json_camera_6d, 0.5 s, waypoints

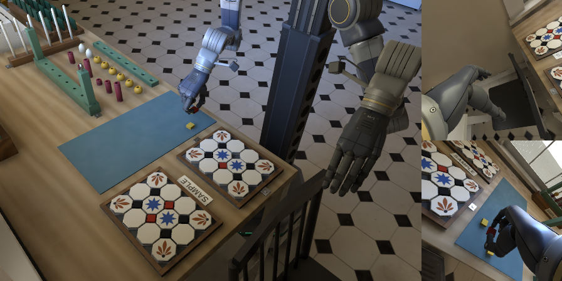R -55 -101 1104, -4 72 70, -64 52 -57, 8, tips 18 30 107, 18 62 108, 7 44 64, -10 41 57, -22 40 52. L 271 57 692, -4 72 69, 56 -56 61, 96, tips 15 12 123, 21 -106 124, 4 -106 125, -13 -107 122, -28 -104 102. Base. Camera 741, 4 -72 -69
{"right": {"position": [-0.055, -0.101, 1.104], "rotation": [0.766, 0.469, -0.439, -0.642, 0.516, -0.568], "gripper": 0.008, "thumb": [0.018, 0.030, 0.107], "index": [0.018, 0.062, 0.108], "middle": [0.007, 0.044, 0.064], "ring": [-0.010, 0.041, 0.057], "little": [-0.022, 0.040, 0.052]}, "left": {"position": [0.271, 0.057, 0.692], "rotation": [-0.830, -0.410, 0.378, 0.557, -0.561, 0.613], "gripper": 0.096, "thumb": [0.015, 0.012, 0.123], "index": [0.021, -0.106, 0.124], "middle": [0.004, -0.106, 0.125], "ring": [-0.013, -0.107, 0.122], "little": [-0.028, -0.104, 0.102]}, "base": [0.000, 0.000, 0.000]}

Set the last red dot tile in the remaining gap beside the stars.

{"right": {"position": [0.006, -0.043, 1.048], "rotation": [0.943, 0.256, -0.214, -0.332, 0.644, -0.690], "gripper": 0.000, "thumb": [0.018, 0.036, 0.104], "index": [0.019, 0.054, 0.105], "middle": [0.007, 0.045, 0.063], "ring": [-0.010, 0.043, 0.056], "little": [-0.022, 0.042, 0.051]}, "left": {"position": [0.270, 0.057, 0.692], "rotation": [-0.825, -0.413, 0.385, 0.564, -0.559, 0.609], "gripper": 0.096, "thumb": [0.015, 0.012, 0.123], "index": [0.021, -0.106, 0.124], "middle": [0.004, -0.106, 0.125], "ring": [-0.013, -0.107, 0.122], "little": [-0.028, -0.104, 0.102]}, "base": [0.000, 0.000, 0.000]}
